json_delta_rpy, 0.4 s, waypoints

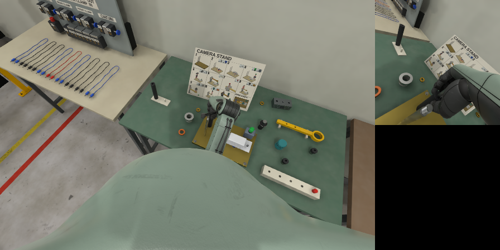R 599 -171 148, 2 2 -100, 100 0 2, 18, tips 19 36 149, 31 71 150, 8 74 150, -13 52 67. Base. Camera 96 -4 942, 49 -3 -87, -6 -100 0

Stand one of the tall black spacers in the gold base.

{"arm": {"position": {"x": -0.2, "y": 0.0, "z": -0.8}, "rotation": {"roll": -0.1, "pitch": 0.0, "yaw": 0.0}, "grip": 0.14, "thumb": {"thumb_x": 0.0, "thumb_y": -1.0, "thumb_z": 0.0}, "index": {"index_x": 0.0, "index_y": 1.2, "index_z": 0.0}, "middle": {"middle_x": 0.0, "middle_y": 1.2, "middle_z": 0.0}, "ring": {"ring_x": 0.0, "ring_y": -0.3, "ring_z": 0.7}}, "base": {"forward": -0.4, "left": 0.0, "turn_left": 0.0}}
